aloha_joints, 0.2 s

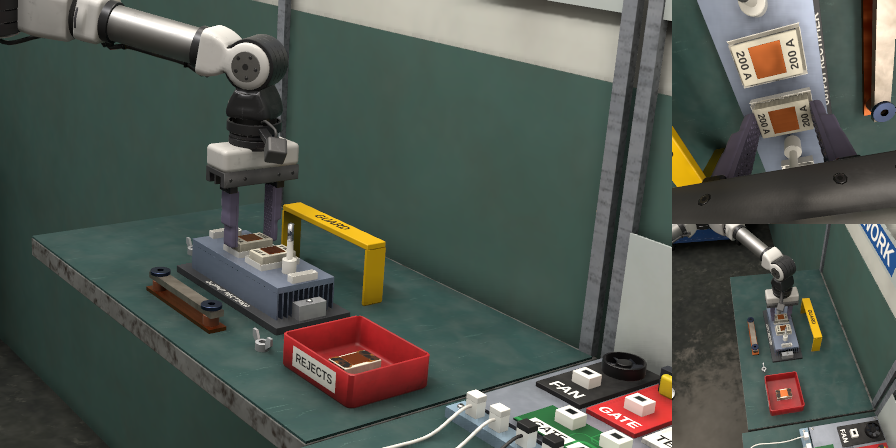R joints -47 100 98 98 81 81 36, 766 -8 856, 0 0 -100, -100 -8 0, 49. Torso joints 591. Camera 132 -1244 1310, 50 81 -30, 86 -51 5
[-0.827, 1.753, 1.713, 1.707, 1.407, 1.407, 0.634, 0.45, 0.591]

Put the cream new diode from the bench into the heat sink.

[-0.824, 1.749, 1.717, 1.704, 1.412, 1.404, 0.635, 0.36, 0.591]
